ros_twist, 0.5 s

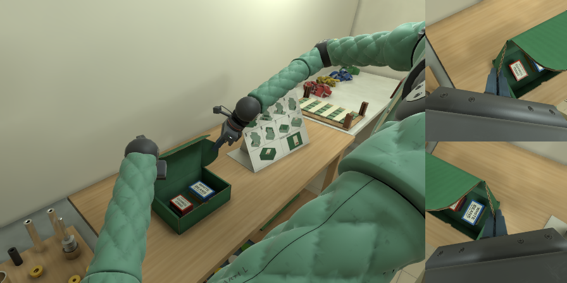R 666 -98 184, 49 21 -84, 47 -88 5, 2. L 727 192 184, 36 -38 -85, -78 -62 -6, 2. Base. Camera 179 661 770, 47 -71 -53, -83 -56 2

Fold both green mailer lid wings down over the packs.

right_twist: {linear: {x: -0.017, y: 0.055, z: -0.007}, angular: {x: 0.09, y: -0.09, z: -1.05}}
right_gripper: {position: 0.000}
left_twist: {linear: {x: -0.038, y: -0.042, z: -0.007}, angular: {x: -0.12, y: -0.05, z: 1.05}}
left_gripper: {position: 0.000}
cmd_vel: {linear: {x: 0.000, y: 0.000}, angular: {z: 0.000}}
